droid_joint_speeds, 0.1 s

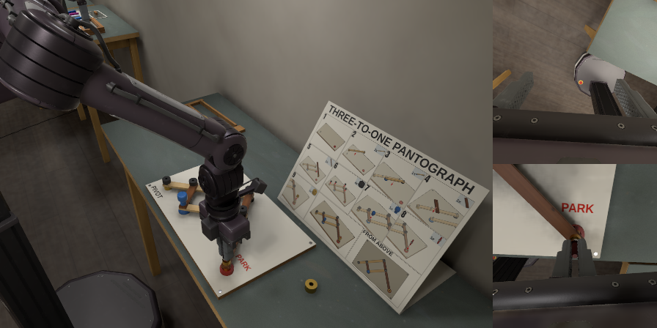R joints 76 116 -119 103 -48 -3 87, 163 -568 73, 0 0 -100, -21 -98 0, 7. L joints -30 130 35 116 -72 29 142, 429 291 355, 0 0 -100, 0 -100 0, 110. Torso joints 889. Base. Camera -227 -935 704, 63 50 -60, 61 -79 -1

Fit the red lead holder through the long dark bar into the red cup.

[0.00, 0.00, -0.01, 0.01, 0.01, 0.00, 0.01, 0.72, 0.00, 0.00, 0.00, 0.00, 0.00, 0.00, 0.00, 0.00, 0.000, 0.000, 0.000, 0.00]
